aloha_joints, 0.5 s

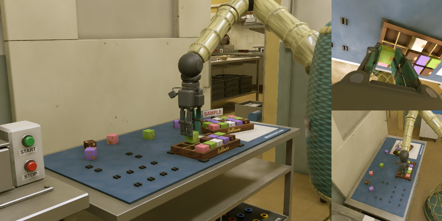R joints 144 46 29 132 -72 -57 96, 543 -242 104, 0 0 -100, -56 -83 0, 35. Torso joints 578. Camera 443 1023 427, 14 -97 -19, -99 -14 -2
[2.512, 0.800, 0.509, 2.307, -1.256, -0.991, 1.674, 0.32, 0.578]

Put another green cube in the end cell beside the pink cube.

[2.445, 0.785, 0.481, 2.312, -1.340, -0.929, 1.711, 0.30, 0.578]
